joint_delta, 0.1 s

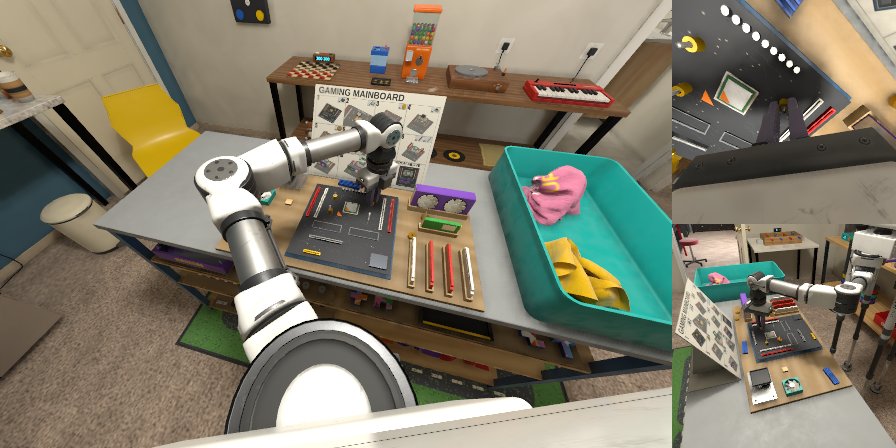R joints -30 96 89 99 84 90 81, 731 -178 878, 0 0 -100, 49 -87 0, 13. Torso joints 583. Base. Camera 246 -9 1370, 63 -7 -77, -11 -99 0

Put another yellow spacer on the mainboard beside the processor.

R500496505501505496499487 B500500500
